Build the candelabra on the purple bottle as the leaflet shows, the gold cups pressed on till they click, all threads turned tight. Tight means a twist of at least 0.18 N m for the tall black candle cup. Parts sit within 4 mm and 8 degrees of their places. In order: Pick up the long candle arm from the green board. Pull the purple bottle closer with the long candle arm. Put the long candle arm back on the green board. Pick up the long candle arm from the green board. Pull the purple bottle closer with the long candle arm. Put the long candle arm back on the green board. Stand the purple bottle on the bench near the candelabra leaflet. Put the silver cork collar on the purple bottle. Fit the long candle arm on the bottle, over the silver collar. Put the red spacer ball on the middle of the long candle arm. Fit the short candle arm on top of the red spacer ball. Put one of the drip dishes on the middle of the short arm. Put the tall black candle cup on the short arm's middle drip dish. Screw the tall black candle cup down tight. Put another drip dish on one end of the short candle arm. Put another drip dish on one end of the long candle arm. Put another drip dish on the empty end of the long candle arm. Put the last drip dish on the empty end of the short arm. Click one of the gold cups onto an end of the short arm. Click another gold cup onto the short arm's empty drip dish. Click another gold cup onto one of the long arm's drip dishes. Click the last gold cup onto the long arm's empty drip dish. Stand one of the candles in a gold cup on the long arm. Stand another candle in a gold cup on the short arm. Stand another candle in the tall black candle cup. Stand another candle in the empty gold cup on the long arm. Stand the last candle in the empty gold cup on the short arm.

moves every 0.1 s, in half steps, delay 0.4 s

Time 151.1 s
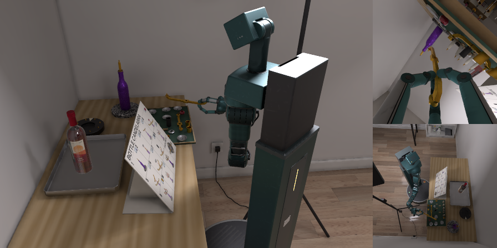C531 R517697626402491516483515403003t500493650i512507651m492505649e558722538

R500540500t504510494i458486463m532493479e500542500
R499530499t504510494i458486463m532493479e500542503
R499514499t504510494i458486463m532493479e500528503
Rt504510494i458486463m532493479
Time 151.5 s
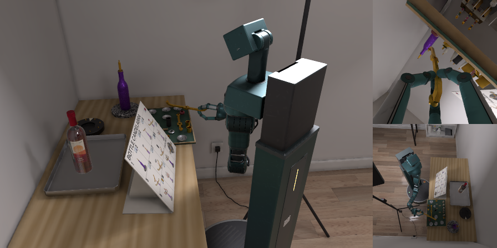C531 R517706626402491516483515403003t500493650i512507651m492505649e558731537

R501498499t504510494i458486463m532493479
Rt504510494i458486463m532493479
Rt504510494i458486463m532493479
R500502500t504510494i458486463m532493479
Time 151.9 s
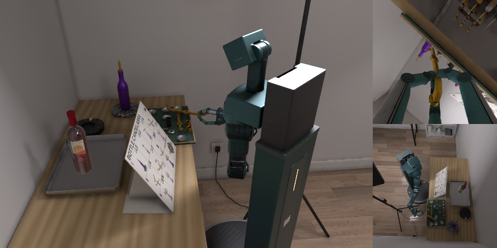C531 R517713626402491516483515403003t500493650i512507651m492505649e558739538

R500510500502504496500t504510494i458486463m532493479
R500516500505506490500t504510494i458486463m532493479
R500518497505506490500t504510494i458486463m532493479
R500516500503504494500t504510494i458486463m532493479
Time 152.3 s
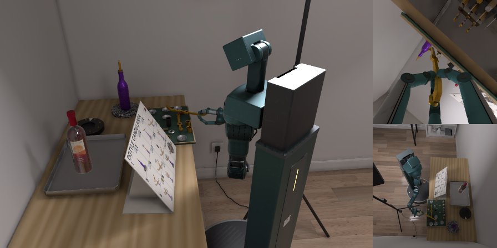C531 R517712626402491516483515403003t500493650i512507651m492505649e558739538

R500514500t504510494i458486463m532493479
R500514500t504510494i458486463m532493479
R500514500t504510494i458486463m532493479
R500512500t503509495i463486470m526491483
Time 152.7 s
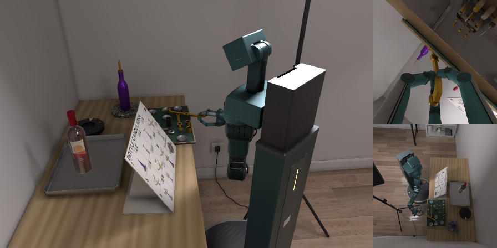C531 R517716626402496519480518404003t500493650i512507651m492505649e557740536

R500508500t501503498i485495492m511497495
Rt500499500i501500500m500500501
Rt500499500m499500500
Rt500498500i501500499m499501499
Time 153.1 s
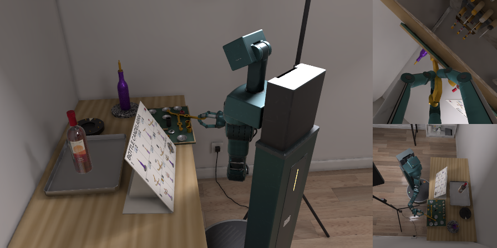C531 R517719626402496520480519404003t500493650i512507651m492505649e557740535

Rt500497500i501500499m499501499
Rt500493501i503502500m496503500
Rt500489502i508505501m491505502
Rt500490502i507504501m489506502
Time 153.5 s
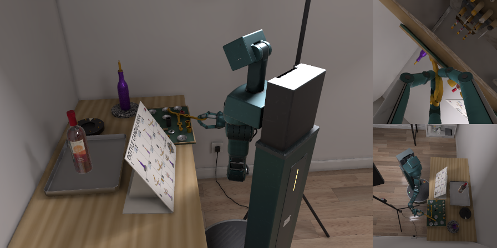C531 R517719626402496520480519404007t500492650i514508652m490506651e557740535

Rt500493501i503502501m493504502
Rt500496501m498501501
hold
hold
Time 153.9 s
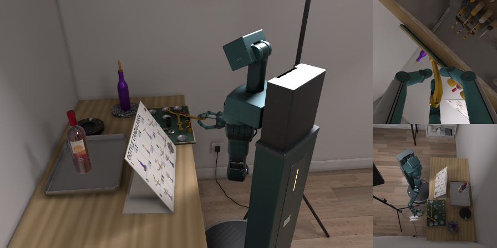C531 R517719626402496520480519404022t500483651i519511652m484509651e557740535

R502490490t500494500i504502500m496502500
R503480480t500489500i509505500m491505500
R505474473t500485500i513508500m487508500
R505472470t500485500i513508500m486508500
R504470469
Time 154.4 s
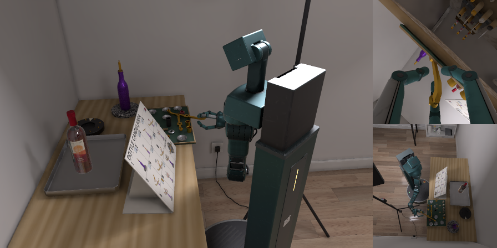C531 R517719626402496520480519404031t500477653i521512652m480512652e557740535

R501470472500498500500
R497468476499498499500
R491466481497496497500
R479460495496496496500
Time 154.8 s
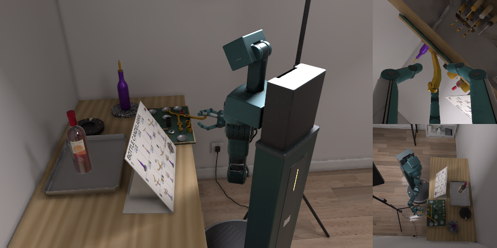C531 R518714620402496520480519404064t500459653i534520652m466520653e557741532

R464452512493494493500
R444446534490494493500
R429442553489494491500
R419434560489494491500
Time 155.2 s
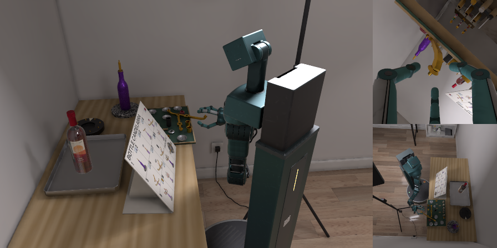C531 R517707616402498518482518403070t500457653i537522652m462522653e557741531

R415426558490496493500
R413418551492500497500
R414412542493504498500
R414408534494506500500
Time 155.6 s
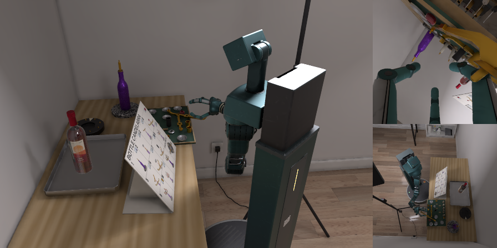C531 R505696624401505514487512402070t500457653i537522652m462522652e555737543

R416406530496506501500
R417404526496508504500
R417404523494510505500
R414408523493514510500
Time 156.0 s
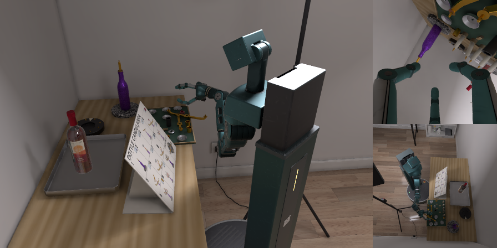C531 R487679634401508513487506401070t500457653i537522652m462522652e547725562

R410418527491518514500
R400440536490524515500
R392468546490528512500
R392512546493528510500
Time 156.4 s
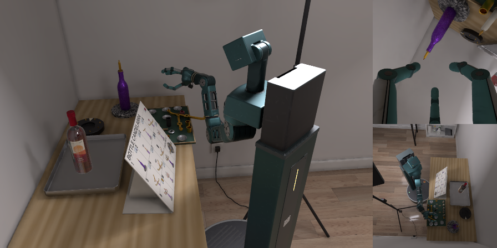C531 R470659639402505518482502402070t500457653i537522652m462522652e535711573

R398548541497528503500
R403570525501522499500
R409570508506516495500
R421564495507510493500
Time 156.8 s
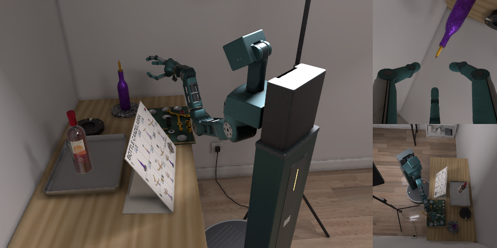C531 R449648648406498534467493406070t500457653i537522652m462522652e519700575

R435550487507506493500
R455536487506502495500
R472524491504502496500
R486512497
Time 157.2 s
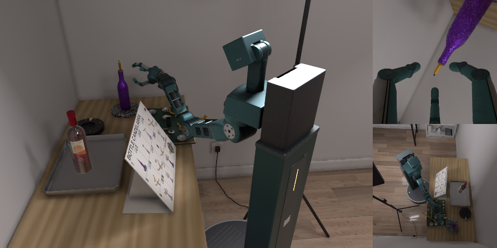C531 R429661652411499546454495411070t500457653i537522652m462522652e506699568

hold
hold
hold
R484498507t500501500
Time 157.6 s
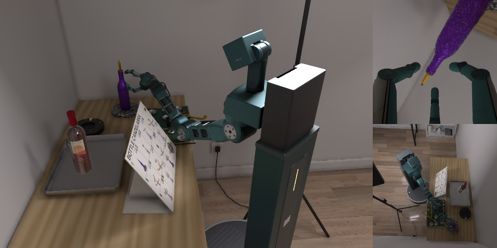C531 R421668650412500548452500412070t500457653i537522652m462522652e502699564

R468498513499498499500t500509498i490494498m511494498
R456496517t500503500i498499500m502499500
R457498518t500506499i493496499m507496499
R466498516t500499501i502501501m498501501
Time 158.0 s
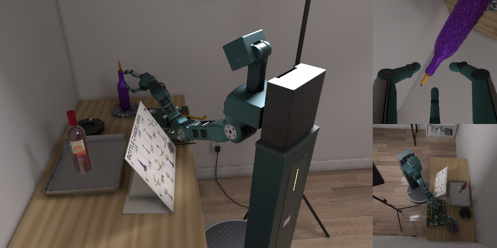C531 R420668650412500548452500412070t500457653i537522652m462522652e501699563

R477498511
R483498508
R483500508t500499500
hold
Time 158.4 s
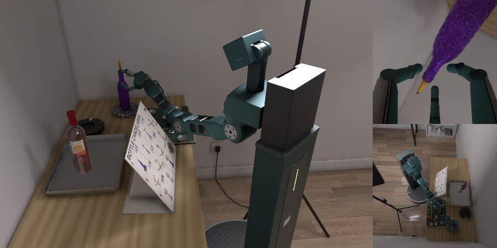C531 R412667654412501547453500412057t500463652i531518652m468518652e497690565

R497500503
hold
Rt500506500i495497500m505497500
Rt500511500i490494500m510494500
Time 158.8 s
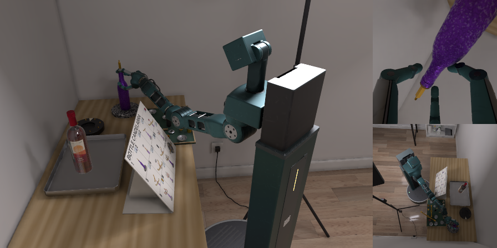C531 R408667655412501547453500412061t500461653i534519652m466519653e495683566

Rt500512500i489494500m511494500
Rt500503499i496497499m505497499
Rt500512495i484491493m516491493
Rt500524489i471483483m528484483
Rt500531484i466480477m533481477
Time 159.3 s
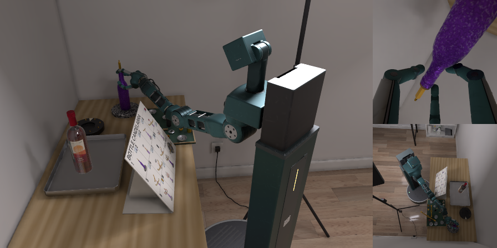C531 R408667656412501547453500412047t500469653i528516653m472516653e495683566

Rt500532483i471483481m528484481
Rt500532484i476485484m523486485
Ri479486486m520487487
Ri479486486m520486487
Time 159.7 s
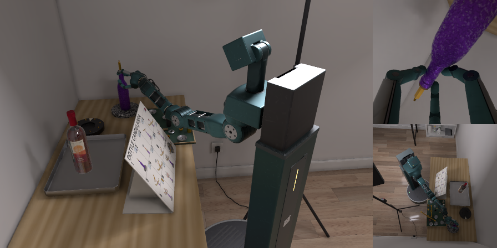C531 R407667655412501547453500412032t500470652i519511650m482511649e494682566

Ri480485486m519485487
Ri480484486m519485487
Ri481484486m519484487
Rt500533483i481483486m518484487
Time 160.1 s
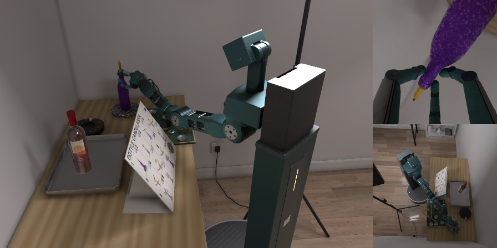C531 R407667655412501547453500412029t500469652i516509648m484509648e494683566

Ri482483486m518483487 E508499
Ri482482486m517483487 E532497
Ri482482487m517483488 E566494
Ri483482487m516482488 E598491
Ri483481487m516482488 E616489
Ri484481487m515482488 E614489
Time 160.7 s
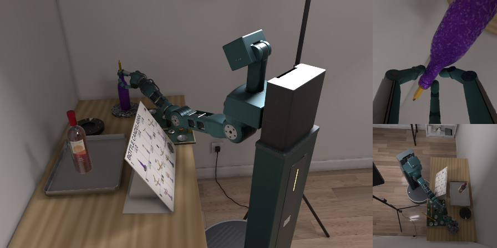C531 R407667655412501547453500412029t500469652i516509648m485509648e494683566

Rt500534482i484481487m515482488 E593491
Ri485481487m514482488 E558495
Ri485481488m514481489
Ri486480488m513481489
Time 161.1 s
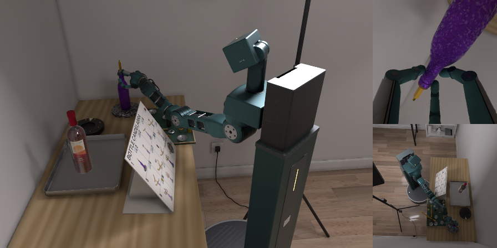C531 R407667655412501547453500412029t500469652i516509648m484509648e494683566

Ri486480488m513481489
Ri486480489m512481490
Ri487480489m512481490
Rt500534481i487480489m511480490
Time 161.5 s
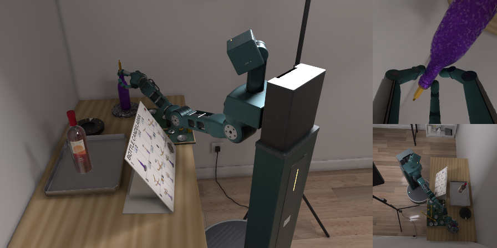C531 R407667655412501547453500412029t500469652i516509648m484509648e494682566

Ri488479489m511480490
R502496500i488479489m510480490
R502494498i489479489m510480490
R500488498i489479490m509480491
R500484496t500535481i490479490m509480491
R500478496i490478490m508480491
R500474496i491478490m507480492
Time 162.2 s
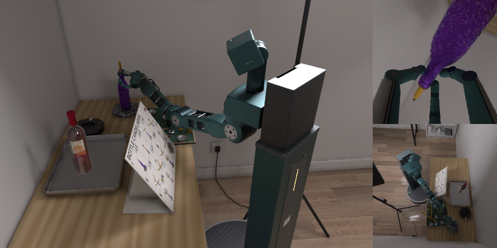C531 R408667655412501547453500412029t500469652i516509649m484509648e494682566

R502470496i491478490m507480492
R502468496i491478491m507480493
R502468496i491478491m507480493
Rt500532485i475485482m524486483
